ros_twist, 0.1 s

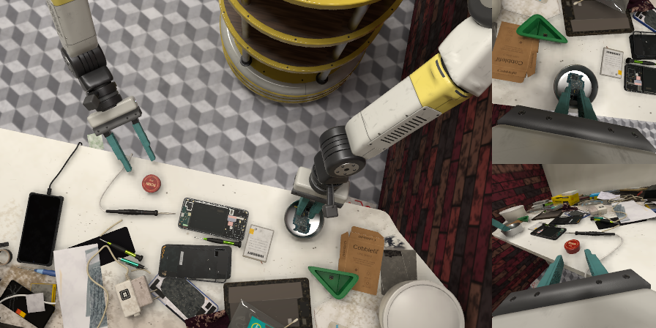R 708 -309 23, 72 55 -41, 61 -79 0, 50. L 740 104 26, 42 -4 -91, -8 -100 1, 18. Camera 778 -36 1047, -11 -2 -99, -21 98 0

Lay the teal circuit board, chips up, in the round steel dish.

right_twist: {linear: {x: 0.000, y: 0.000, z: 0.000}, angular: {x: 0.00, y: 0.00, z: 0.00}}
right_gripper: {position: 0.050}
left_twist: {linear: {x: -0.001, y: 0.000, z: -0.005}, angular: {x: 0.00, y: 0.00, z: 0.00}}
left_gripper: {position: 0.033}
